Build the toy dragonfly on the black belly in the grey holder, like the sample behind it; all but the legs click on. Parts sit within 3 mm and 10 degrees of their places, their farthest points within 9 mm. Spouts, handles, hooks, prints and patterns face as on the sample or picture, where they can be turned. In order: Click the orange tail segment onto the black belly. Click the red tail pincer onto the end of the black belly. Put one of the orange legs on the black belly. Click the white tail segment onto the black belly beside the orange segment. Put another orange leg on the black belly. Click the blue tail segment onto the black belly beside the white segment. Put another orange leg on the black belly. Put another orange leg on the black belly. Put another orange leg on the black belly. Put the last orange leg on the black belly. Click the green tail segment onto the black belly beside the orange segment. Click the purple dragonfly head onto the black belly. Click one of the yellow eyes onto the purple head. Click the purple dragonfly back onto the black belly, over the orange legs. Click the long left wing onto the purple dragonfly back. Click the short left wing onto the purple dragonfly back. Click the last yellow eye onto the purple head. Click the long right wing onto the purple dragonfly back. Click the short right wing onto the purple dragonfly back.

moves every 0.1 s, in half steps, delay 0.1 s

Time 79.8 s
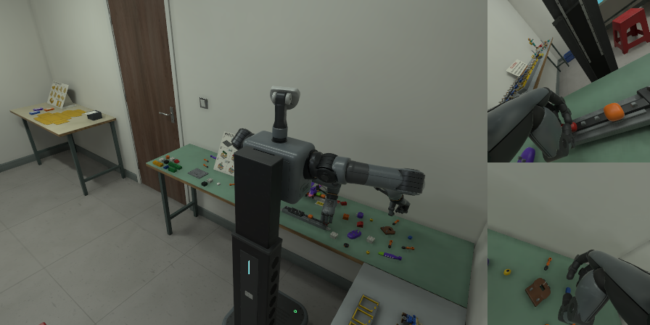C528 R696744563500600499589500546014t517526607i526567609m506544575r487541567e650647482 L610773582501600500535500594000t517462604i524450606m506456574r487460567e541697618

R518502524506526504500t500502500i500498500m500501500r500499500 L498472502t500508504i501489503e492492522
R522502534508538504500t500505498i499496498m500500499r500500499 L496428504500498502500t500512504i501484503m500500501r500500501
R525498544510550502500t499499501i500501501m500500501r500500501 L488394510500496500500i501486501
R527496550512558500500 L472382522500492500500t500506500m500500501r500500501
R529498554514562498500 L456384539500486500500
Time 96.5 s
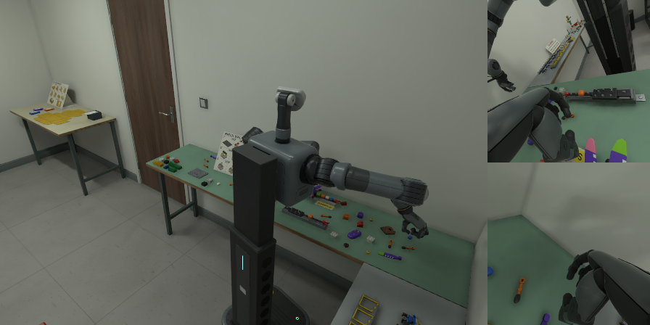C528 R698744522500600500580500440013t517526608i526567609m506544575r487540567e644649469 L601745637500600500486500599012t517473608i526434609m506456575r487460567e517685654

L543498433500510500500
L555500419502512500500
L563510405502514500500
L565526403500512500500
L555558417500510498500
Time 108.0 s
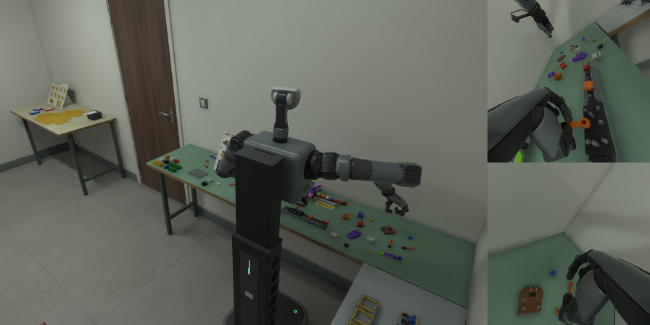C528 R696744563500600500592500461013t517526608i526567609m506544575r487540567e656649499 L580771618500600500402500520000t517465607i524448608m506455564r486457556e471707621

L506508502
R500498498 L506508502
L504508500
L502506500
L500506500
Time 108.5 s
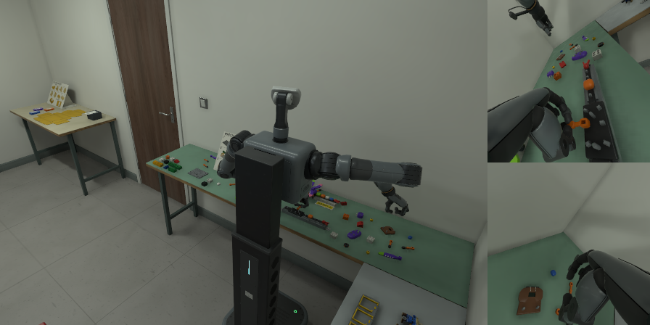C528 R696744563500600500592500461013t517526608i526567609m506544575r487540567e656649499 L582773618500600500402500520000t517465607i524448608m506455564r486457556e473708621

L498504500t503493497i499506497
L498504500
L498502500
hold
hold
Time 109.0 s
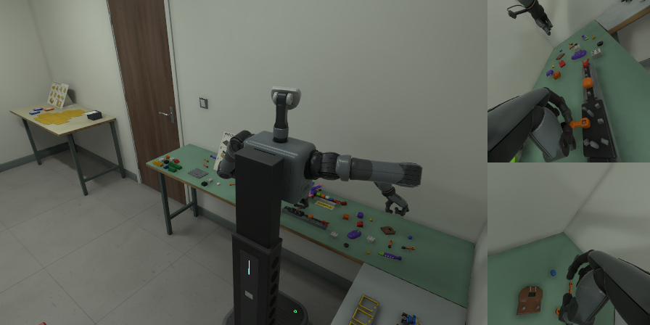C528 R696744563500600500592500461013t517526608i526567609m506544575r487540567e656649499 L581774618500600500402500520000t517465607i524448609m506455564r486457556e473708620

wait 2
Lt502495498i499505497
Lt501498499i500502499
Lt500501500i500499500
Lt500501500
Lt500502500i500498500
Lt500502500i500497500
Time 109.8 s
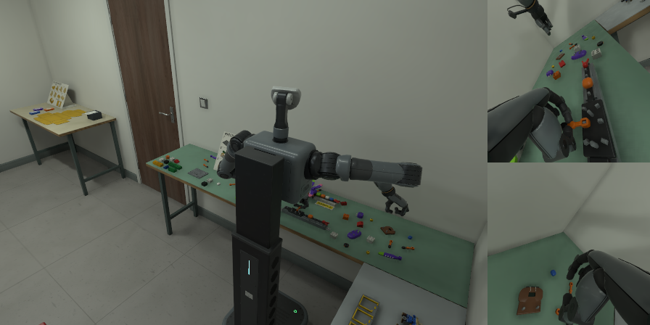C528 R696744563500600500592500461013t517526608i526567609m506544575r487540567e656649499 L581774618500600500402500520000t517466607i525446609m506455564r486457556e473708620

Lt501506500i501493500m500500502r500501502
Li501492500m500501505r500501505
Lt500503500i500495500m500500506
Lt500499500m500500506r500501505
Lt500497500m500500506r500501505
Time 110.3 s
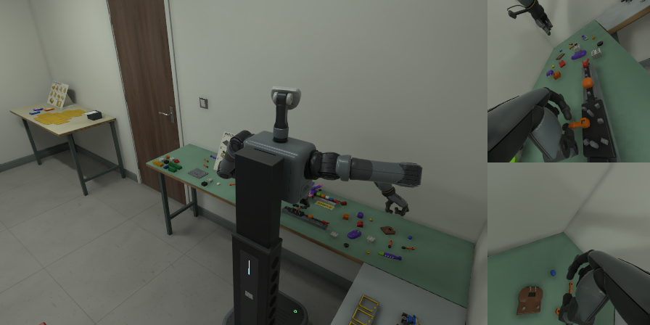C528 R696744563500600500592500461013t517526608i526567609m506544575r487540567e656649499 L581774618500600500402500520008t517472607i525438609m506456568r487458560e473708620

Lr500501505
L500496500m500500503r500501504
L500490500
L500486500m500500501
L498484500
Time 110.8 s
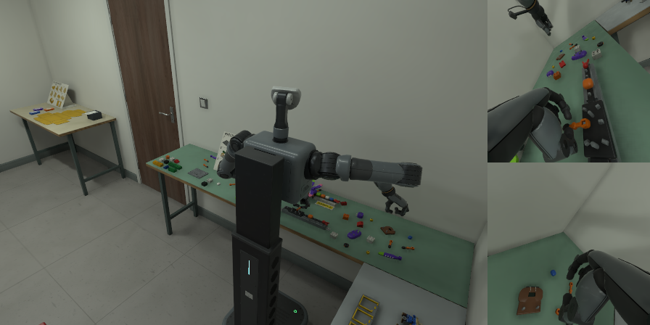C528 R696744563500600500592500461013t517526608i526567609m506544575r487540567e656649499 L582773618500600500402500520005t517469607i525438609m506456574r487460566e472708620

L498484500
R498500502 L498490500
R500500500 L500496500
R500500500
hold
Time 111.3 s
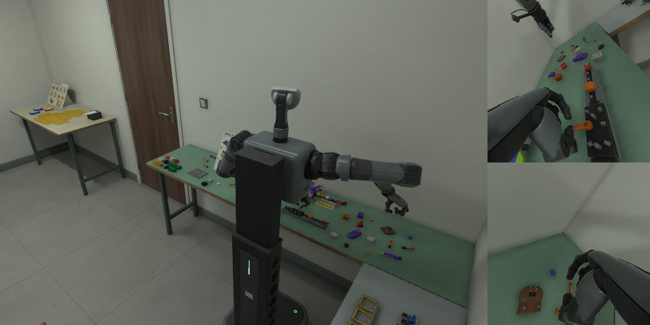C528 R696744563500600500592500461013t517526608i526567609m506544575r487540567e656649499 L581770618500600500402500520005t518469607i525438609m506456575r487460566e472707621

hold
hold
hold
L502500498
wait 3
L498472502t500506500i501494500
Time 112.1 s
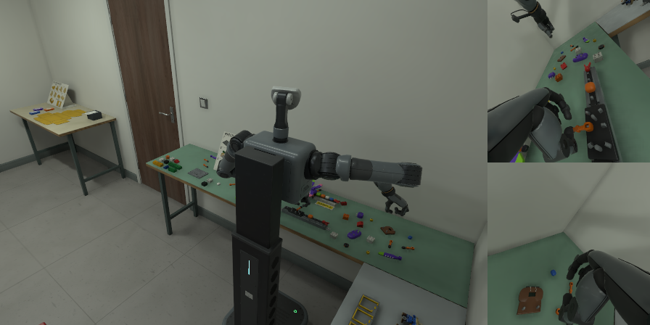C528 R696744563500600500592500461013t517526608i526567609m506544575r487540567e656649499 L582770618500600500402500520005t518469607i525438609m506456575r487460566e472708621

L492444508500496500500t500510500i501491500
L474430528500482500500
L453432553498468500500
L431450575498452500500e430478471
L415472591500440502500e423480453
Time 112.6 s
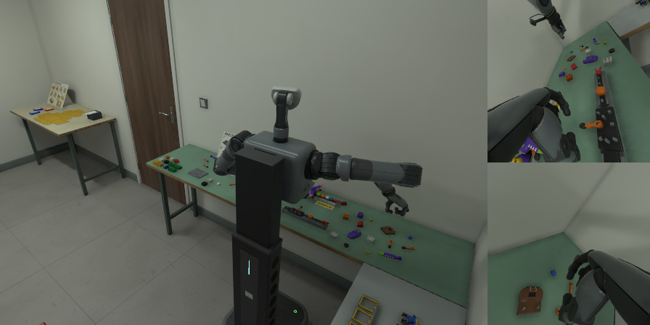C528 R696745563500600500592500461013t517526608i526567609m506544575r487540567e656649499 L577757624500600500400500508018t517478607i526430609m506456575r487460567e465703622

L405488597500434502500e427482441
L401498597500432500500
L397504595500430500500
L395504591500430502500
L393504587500430502500
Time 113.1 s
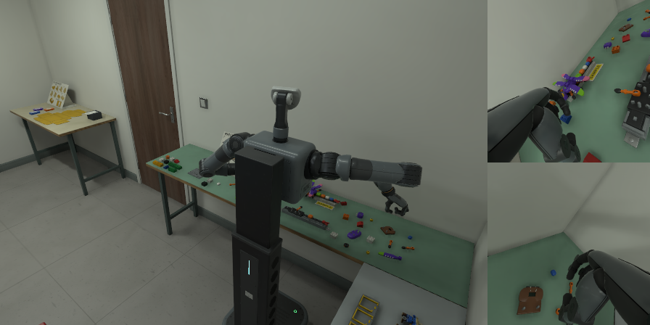C528 R696744563500600500592500461013t517526608i526567609m506544575r487540567e656649499 L549753651501600499416500446019t517478607i526430609m506456575r487460567e445699603

L389504585500430502500
L385504581500428502500
L385504575500426502500
L381506571500426502500
L379506568500426502500
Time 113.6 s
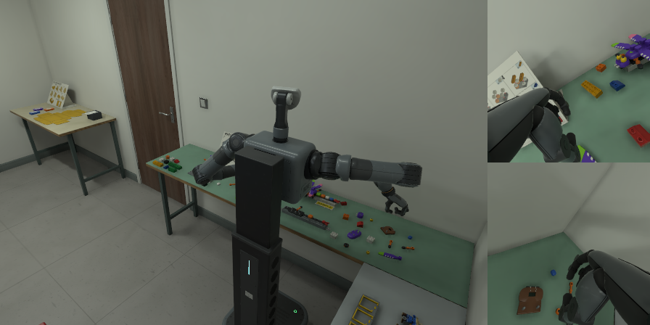C528 R696744563500600500592500461013t517526608i526567609m506544575r487540567e656649499 L523752670500600499460500409019t517478607i526430609m506456575r487460567e443701591

L377506562500426502500
L375506556500426502500e522522488
L371504552500424502500e522520498
L373504548500424502500e526520508
L373508542498426502500e528520518
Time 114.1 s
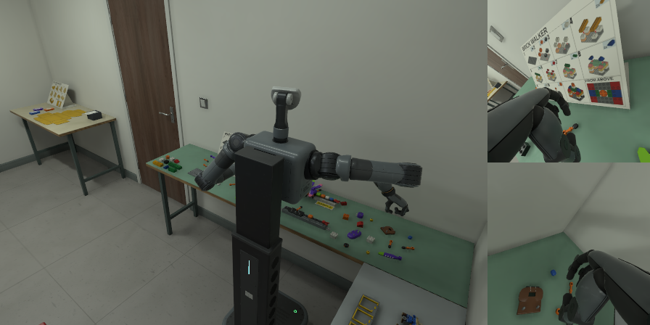C528 R696744563500600500592500461013t517526608i526567609m506544575r487540567e656649499 L486752687501600500533500406019t517478607i526429609m506456575r487460567e450707586

L370512538498426502500e526518526
L378532532498430502500e528516532
L390554525498438502500e528514534
L420576517500454502500e528514528
L452586509500472502500e526514520
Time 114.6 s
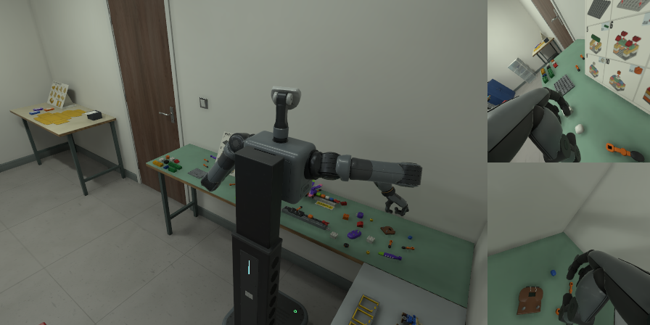C528 R696744563500600500592500461013t517526608i526567609m506544575r487540567e656649499 L456758696501600500579499439019t517478607i526429609m506456575r487460567e455710592

L478580502500486502500e522510514
L494562500
L502540498
L502520500500500500500
L500508500
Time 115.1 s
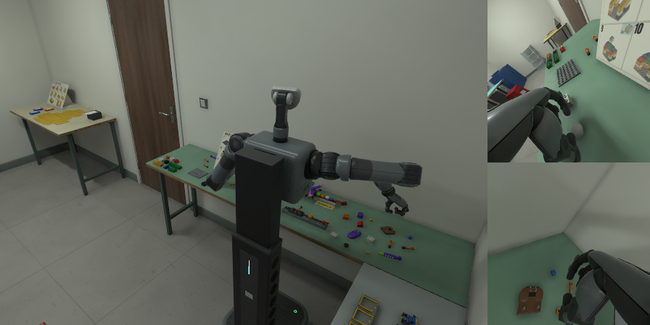C528 R696744563500600500592500461013t517526608i526567609m506544575r487540567e656649499 L449775697500600500587500450019t517478607i526429609m506456575r487460567e460713595

hold
hold
L500500498
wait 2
L500510498
L500520496500504500500
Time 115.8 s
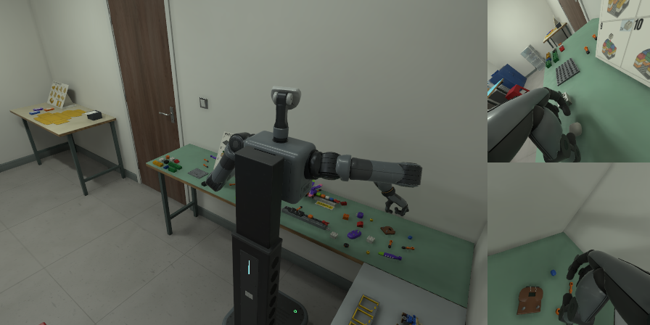C528 R696744563500600500592500461013t517526608i526567609m506544575r487540567e656649499 L449776697500600500587500450019t517478607i526429609m506456575r487460567e460713595

L500522498
L498518498
L500514500
L500512500
L502514500
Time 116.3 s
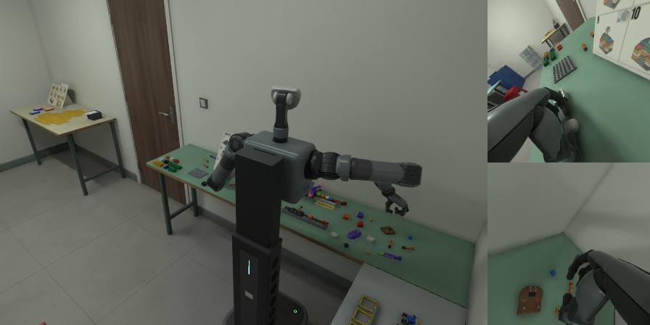C528 R696744563500600500592500461013t517526608i526567609m506544575r487540567e656649499 L449780696500600500586500448019t517478607i526430608m506456575r487460567e461713595

L502518500
L502518500t500500501i500499502
L502518500
Lt500499501i500501501
Lt500496500i499504500m500500497r500500498
L502516500t500493499i499506499r500500497
L502508500m500500497
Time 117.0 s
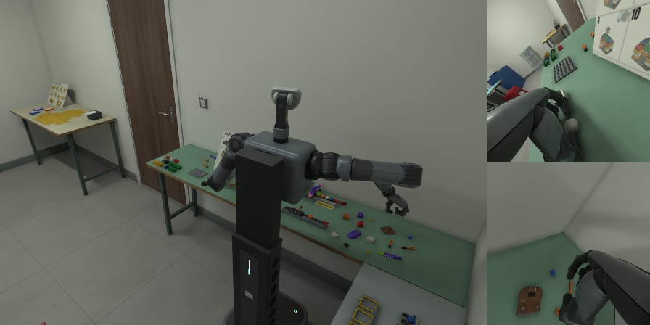C528 R696745563500600500592500461013t517526608i526567609m506544575r487540567e656649499 L449781696500600501586501448018t517478607i526430608m506456574r487460566e461713595

L500498500t501495500i500503500m500500497r500500497
L498486500t501499501i500500501m500500497r500500497
L496478498t500502501i500498501m500500497
L498480498t500505501i501495502m500500497r500499498
L498488498t500505501m500500505r500500505
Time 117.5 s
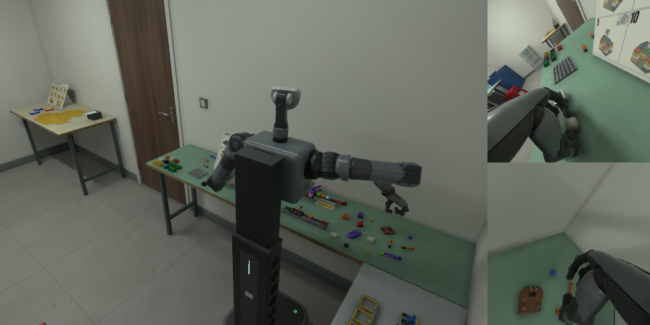C528 R696744563500600500592500461013t517526608i526567609m506544575r487540567e656649499 L449779696500600500586500448011t518473607i526434607m506456569r487460561e461713595

L500494502
hold
Li500499500m500500503
hold
L500496498t500501500
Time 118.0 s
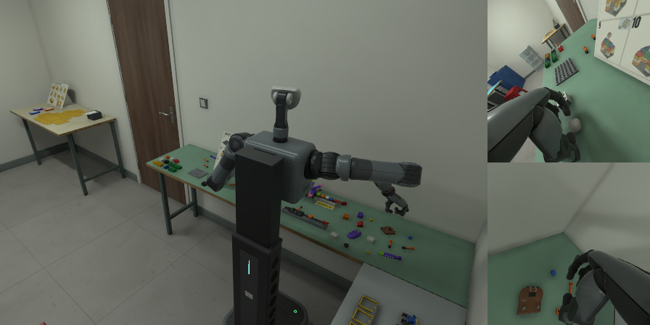C528 R696744563500600500592500461013t517526608i526567609m506544575r487540567e656649499 L449777696500600500586500448018t518477608i526430609m506456575r487460566e460713595

L500478500500498500500
L498460500500494500500
L500458500500480500500e502500512
L502468500498464500500e516504526
L506494502496460500500
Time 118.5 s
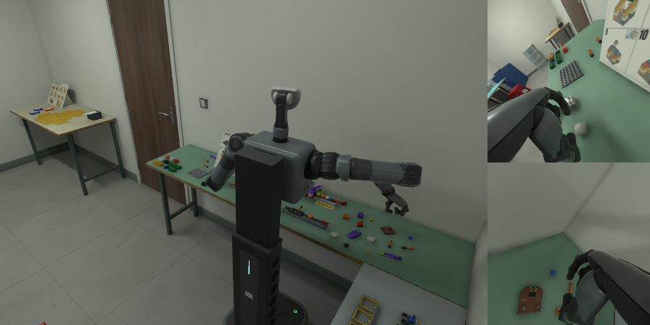C528 R696744563500600500592500461013t517526608i526567609m506544575r487540567e656649499 L449770696500600500589500454019t518478608i526429609m506456575r487460566e460713595

L506520502496462500500
L504536500498474500500
L502538500500486500500
L500530498
L500516498
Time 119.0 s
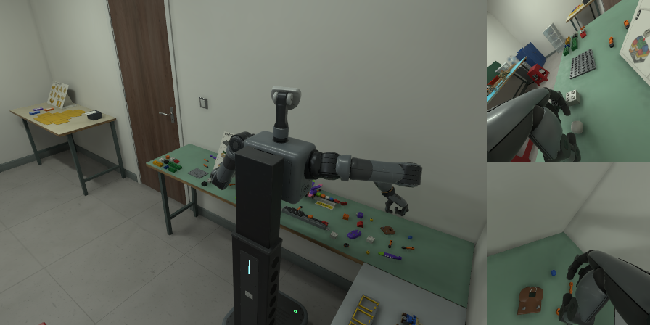C528 R696744563500600500592500461013t517526608i526567609m506544575r487540567e656649499 L450775696501600499598499481019t518478608i526429609m506456575r487460566e468715602

L500504500
hold
hold
hold
L496502500500480502500
L494504502500462502500
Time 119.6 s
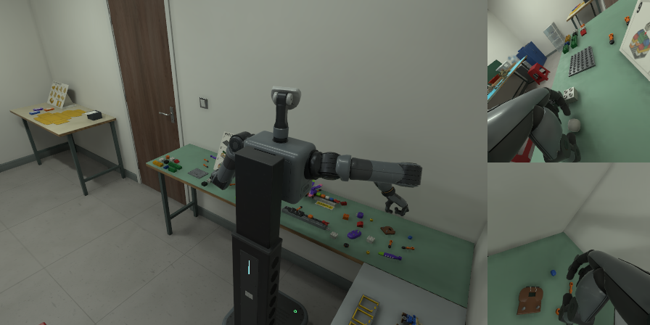C528 R696744563500600500592500461013t517526608i526567609m506544575r487540567e656649499 L450777696501600499598499481019t518478608i526429609m506456575r487460566e468715602

L496504504500460502500
L498506502500468502500
L498512500500482502500
L498520500
L498518500500498500500
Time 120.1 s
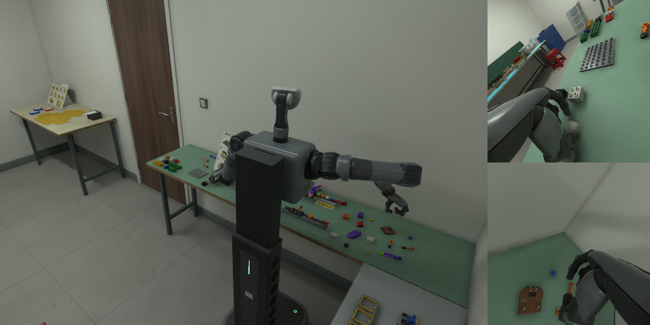C528 R696744563500600500592500461013t517526608i526567609m506544575r487540567e656649499 L448779697500600499599500510019t518478608i526429609m506456575r487460566e475715610

L498512500
L500514500500500500500
L500518500i500499501
hold
hold
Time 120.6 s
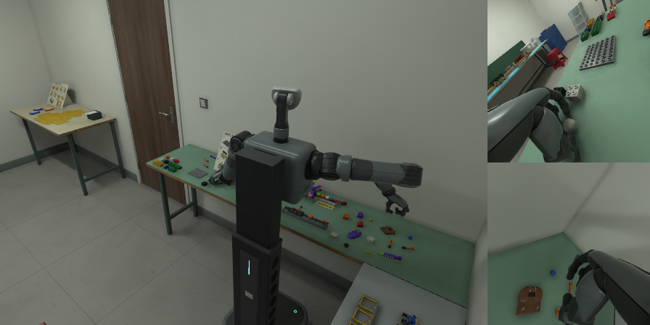C528 R697745563500600500592500461013t517526608i526567609m506544575r487540567e656649499 L448781697499600500599501511019t517478607i526429608m506456575r487460566e476714611

L500518500
Lt500501501i500499502
L500516500t500498501i500501502
L500510500t500496501i500504501
L500504500
L502504500t500496500i500505500
Lt500497500i500505500
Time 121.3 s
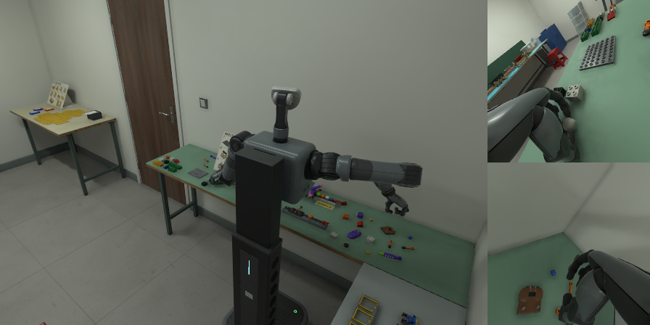C528 R696744563500600500592500461013t517526608i526567609m506544575r487540567e656649499 L448781697499600500599501511014t517475608i526432609m506456575r487460566e476714611

hold
L500504498t500503500i500504500
Lt500500499i500501500m500500499
Lt501497499i500504499m500500497r500500498
Lt501493498i500505498r500500497
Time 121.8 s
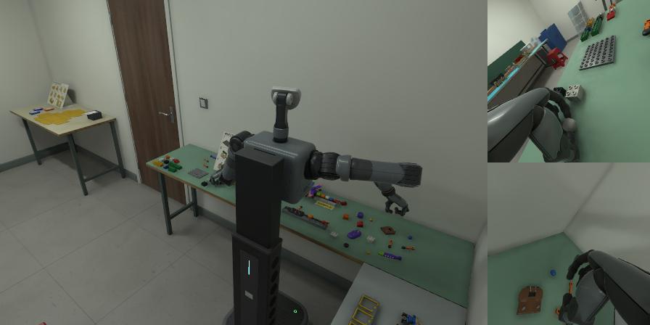C528 R696744563500600500592500461013t517526608i526567609m506544575r487540567e656649499 L448781697499600500599501511013t517475607i526436608m506456575r487460566e476714611

Lm500500497
Lt500493498i499507497m500500497r500500497
Lm500500497r500500497
L500498498m500500497
L500476498m500500497r500500497
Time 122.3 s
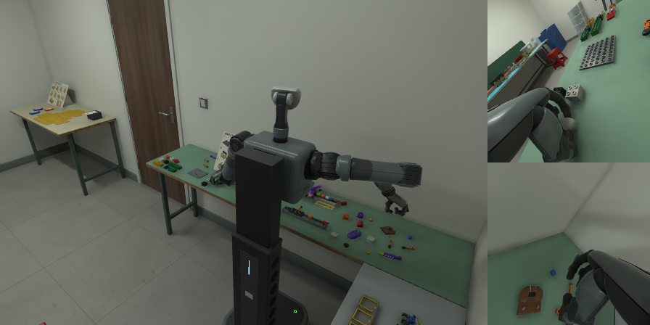C528 R696744563500600500592500461013t517526608i526567609m506544575r487540567e656649499 L448780697499600500599501511010t517472607i526436608m506456569r487459561e476715611

L500448498
R500500500 L506418496500506500500t502494498m500500497r500499497e476498482
L518402490500512500500e472500474
L548404477500530500500m500500497r500499498
L580418467500548498500
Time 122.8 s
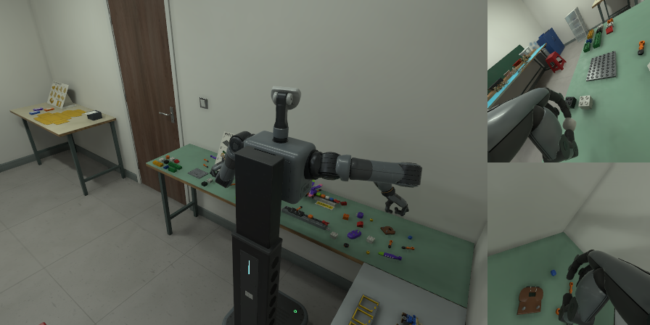C528 R696744563500600500592500461013t517526608i526567609m506544575r487540567e656649499 L452762695499600500600501504010t517472607i526436609m506456566r487459558e472715607

L605448457500562498500
L617474451500570500500i499508497m500499499r500499499e475504432
L623492448500574500500e469496438
L625498450500574498500e469492448
L625500450500574498500e474490460
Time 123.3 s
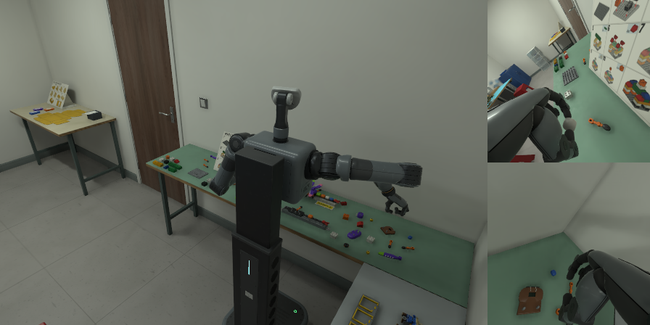C528 R696744563500600500592500461013t517526608i526567609m506544575r487540567e656649499 L481753684498600500584501446010t517472607i525436609m506455564r486457557e465716590

L625500450500574498500e474490472
L625500450500576498500e474488484
L627500448500576498500e476488498
L627500448500576498500e482488510
L627500448498576498500e488490522
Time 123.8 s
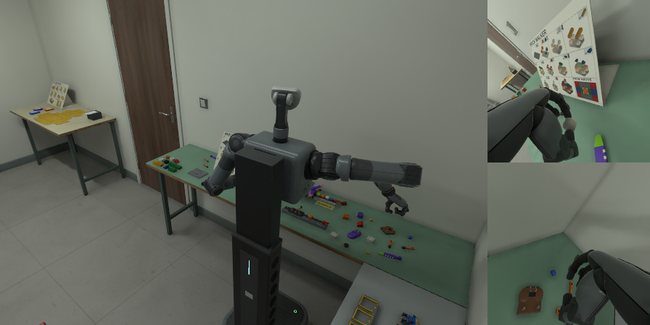C528 R696744563500600500592500461013t517526608i526567609m506544575r487540567e656649499 L515753670498600500532501405010t517472607i525436609m506455564r486457557e458713585

L627500450498576498500e494492534
L629500450500576498500e503496544
L627504448500576498500e511498552
R500500498 L625512448500574498500e521500556
L615536453500568498500
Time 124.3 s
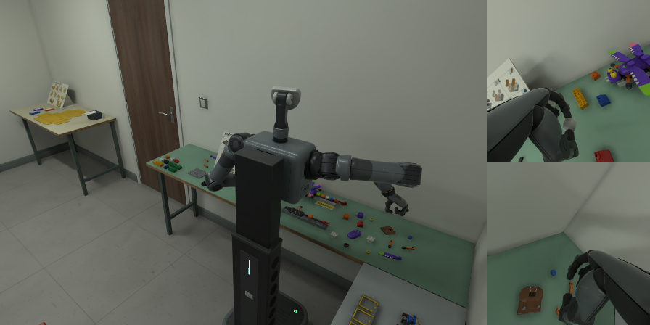C528 R696744563500600500592500461013t517526608i526567609m506544575r487540567e656649499 L548754657498600500465500406010t517472607i525436609m506455564r486457557e459712595

L601562459498560498500
L572580471498542498500
R500500502 L542586483500526498500
L520576492
L508562496500506498500
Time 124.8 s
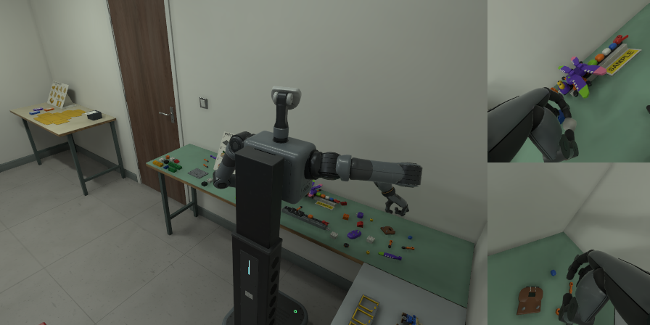C528 R696745563500600500592500461013t517526608i526567609m506544575r487540567e656649499 L567772649498600500431499427010t517472607i525436609m506455564r486457557e467714603

L502540498
L500524500
L500514500
L500512500
L502510498
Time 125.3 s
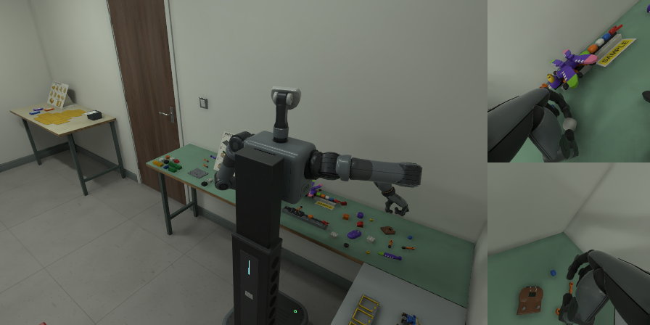C528 R696744563500600500592500461013t517526608i526567609m506544575r487540567e656649499 L568780649499600500430499428010t517472607i525436609m506455564r486457557e469715602

L502508498
L500506500
hold
L500502500
hold
